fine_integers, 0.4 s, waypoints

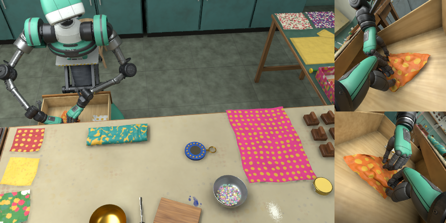R 476 -108 715, 0 6 -100, 0 100 6, 0, tips 16 39 123, 20 55 125, 4 52 125, -13 48 122, -28 50 110. L 425 -27 718, 6 -11 -99, -56 82 -13, 13, tips 15 -33 124, 21 -61 125, 4 -61 126, -13 -61 122, -28 -63 109. Base. Camera 1759 421 2270, -66 8 -75, 10 99 1
47560,-10752,71508,-22,-31380,-898,0,1563,3855,12282,2048,5487,12501,427,5180,12473,-1262,4838,12177,-2804,5049,10966,42475,-2674,71796,-9186,29666,-1896,1250,1463,-3316,12439,2084,-6071,12536,404,-6063,12558,-1260,-6109,12192,-2784,-6297,10898,0,0,0

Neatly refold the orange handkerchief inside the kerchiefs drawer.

47529,-10933,71179,-27,-31358,-872,359,1491,3521,12393,2051,5566,12510,422,5302,12505,-1260,4889,12173,-2796,5045,10966,40537,-1560,71577,-9005,29991,-1058,1235,1472,-3277,12450,2154,-6087,12496,404,-6153,12511,-1262,-6103,12194,-2778,-6293,10900,-1,8,1
